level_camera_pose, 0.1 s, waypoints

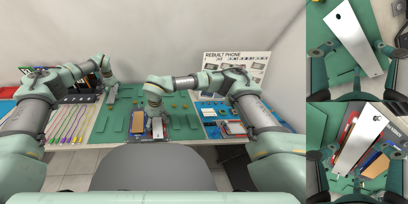R 9 480 295, 1 100 2, -100 1 -5, 93, tips 0 -55 147, 47 27 147, -47 27 147. L -275 504 536, 0 100 0, -100 0 -4, 94, tips 0 55 147, 47 -28 147, -47 -28 146. Base. Head 0 48. Camera 521, 0 75 67, 100 0 0
R502620324501600502400501495093t500500500i500500500m500500500 L431626384500600500400500496094t500500500i500500500m500500500 B500500500 E500500

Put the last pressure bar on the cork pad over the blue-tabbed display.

R502614324501600502400501495094 E502499
